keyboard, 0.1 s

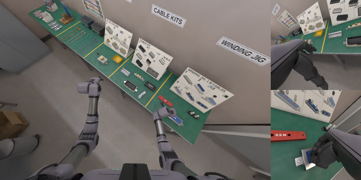R 329 922 124, 0 100 1, 99 0 11, 19, tips 14 29 124, 22 61 125, 5 65 125, -12 43 56, -28 40 51. L -309 732 326, 0 100 0, -2 0 -100, 96, tips 15 12 123, 26 -105 124, 5 -106 125, -16 -106 122, -40 -102 103. Base. Camera 968, 0 93 36, 100 0 0

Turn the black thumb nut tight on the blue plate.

R> x14 thumb -5 -19 10 index 1 9 4 middle 0 10 5
